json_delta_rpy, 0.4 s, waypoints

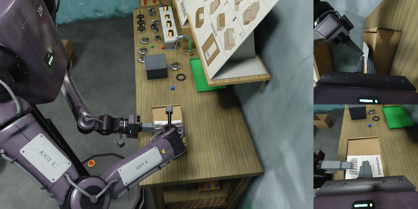R 449 -9 90, 4 71 -71, 100 -2 3, 0. L 395 -4 81, 97 -2 -24, -24 1 -97, 8. Base. Camera 416 -567 916, -1 64 -77, 99 -8 -8

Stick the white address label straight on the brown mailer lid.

{"right": {"position": {"x": -0.3, "y": 0.4, "z": -11.4}, "rotation": {"roll": 0.0, "pitch": -0.1, "yaw": -0.1}}, "left": {"position": {"x": -6.8, "y": 3.0, "z": 3.9}, "rotation": {"roll": 0.0, "pitch": -0.1, "yaw": 0.1}, "grip": 0.08}, "base": {"forward": 0.0, "left": -0.1, "turn_left": 0.0}}
